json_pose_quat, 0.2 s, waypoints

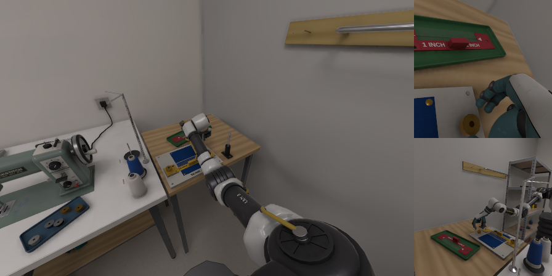R 637 -462 47, 0 0 -100, 71 -70 0, 40, tips 15 19 124, 24 74 125, 6 75 125, -10 40 66, -21 39 59. Base. Head -38 35. Camera 64 -59 566, 65 -50 -58, -61 -79 0
{"arm": {"position": [0.637, -0.462, 0.047], "rotation": [0.001, 0.923, 0.384, -0.001], "gripper": 0.040, "thumb": [0.015, 0.019, 0.124], "index": [0.024, 0.074, 0.125], "middle": [0.006, 0.075, 0.125], "ring": [-0.010, 0.040, 0.066], "little": [-0.021, 0.039, 0.059]}, "base": [0.000, 0.000, 0.000], "head": [-0.657, 0.609]}

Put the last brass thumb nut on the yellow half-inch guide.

{"arm": {"position": [0.637, -0.461, 0.045], "rotation": [0.000, 0.923, 0.384, -0.001], "thumb": [0.014, 0.019, 0.124], "index": [0.024, 0.075, 0.126], "middle": [0.006, 0.074, 0.125]}}
